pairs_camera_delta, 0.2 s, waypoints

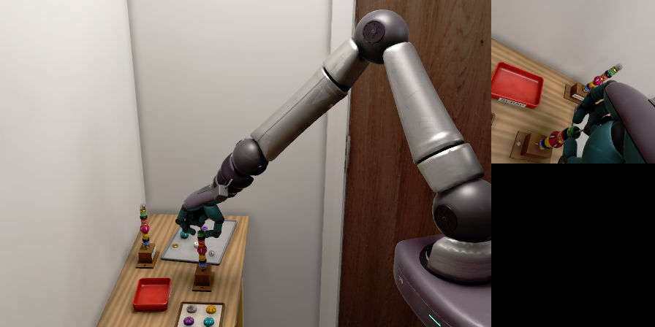R -100 164 1363, 0 90 43, -95 -14 29, 10, tips 18 29 106, 18 65 108, 6 43 73, -10 41 63, -22 39 58. Base. Camera 829, -2 -91 -41

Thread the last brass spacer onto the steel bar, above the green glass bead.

position x=-3 y=-5 z=+25 rotation rx=+0.0 ry=+0.9 rz=+0.4 grip=-1 thumb thumb_x=+0 thumb_y=+0 thumb_z=+0 index index_x=+0 index_y=+0 index_z=-1 middle middle_x=+0 middle_y=+0 middle_z=+1 ring ring_x=+0 ring_y=+0 ring_z=+1 little little_x=+0 little_y=+0 little_z=+1
